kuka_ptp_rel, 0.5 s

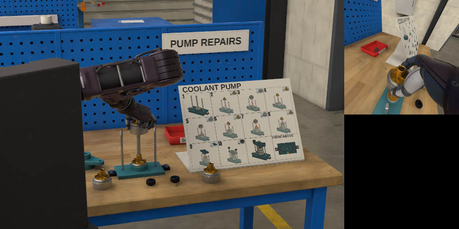R joints 72 120 -97 122 37 -74 150, 217 -596 164, 41 -24 -88, -51 -86 0, 52, tips 12 7 105, 20 72 105, 5 72 105, -8 36 47, -18 35 43. Torso joints 678. Base. Camera -1015 493 712, 67 -68 -30, -71 -70 0

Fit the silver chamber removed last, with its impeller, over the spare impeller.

PTP_REL {A1 -0.40, A2 -4.82, A3 -9.15, A4 -3.66, A5 -5.89, A6 4.05, A7 8.26}
GRIP(37.8)
